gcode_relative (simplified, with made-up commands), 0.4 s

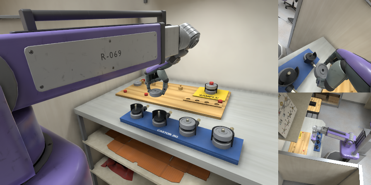R 556 15 115, 2 1 -100, -11 99 1, 22, tips 15 16 122, 15 73 123, 7 33 70, -8 29 64, -17 31 57. Base. Camera 28 -292 365, 75 54 -39, 57 -82 -7

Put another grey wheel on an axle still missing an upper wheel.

G91 G1 X-44.7 Y-30.6 Z0.3 A0.1 B0.4 C9.2 S6.8
